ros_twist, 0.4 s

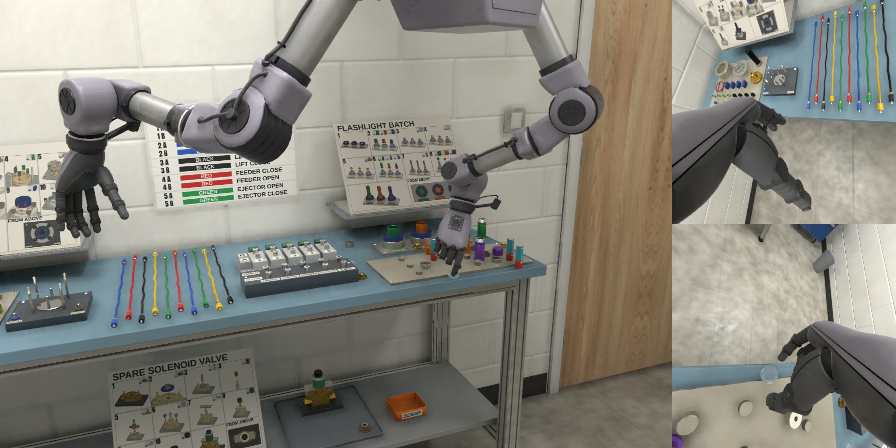R 149 -278 902, 31 -23 -92, -29 90 -32, 32, tips 15 14 124, 23 78 126, 5 43 74, -11 40 66, -27 38 59. L 491 451 1141, -37 -5 -93, -93 -7 37, 96, tips 15 12 123, 26 -105 124, 5 -106 125, -16 -106 122, -40 -102 103. Base. Camera -441 945 1402, 60 -75 -28, -79 -61 -3

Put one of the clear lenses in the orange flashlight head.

right_twist: {linear: {x: -0.004, y: 0.000, z: -0.021}, angular: {x: 0.05, y: -0.02, z: 0.03}}
right_gripper: {position: 0.024}
right_thumb: {thumb_x: 0.000, thumb_y: 0.012, thumb_z: 0.000}
right_index: {index_x: -0.003, index_y: -0.011, index_z: 0.000}
right_middle: {middle_x: 0.000, middle_y: 0.000, middle_z: 0.000}
right_ring: {ring_x: 0.000, ring_y: 0.000, ring_z: 0.000}
right_little: {little_x: 0.000, little_y: 0.000, little_z: 0.000}
left_twist: {linear: {x: 0.000, y: 0.000, z: 0.000}, angular: {x: 0.00, y: 0.00, z: 0.00}}
left_gripper: {position: 0.096}
left_thumb: {thumb_x: 0.000, thumb_y: 0.000, thumb_z: 0.000}
left_index: {index_x: 0.000, index_y: 0.000, index_z: 0.000}
left_middle: {middle_x: 0.000, middle_y: 0.000, middle_z: 0.000}
left_ring: {ring_x: 0.000, ring_y: 0.000, ring_z: 0.000}
left_little: {little_x: 0.000, little_y: 0.000, little_z: 0.000}
cmd_vel: {linear: {x: 0.000, y: 0.000}, angular: {z: 0.000}}
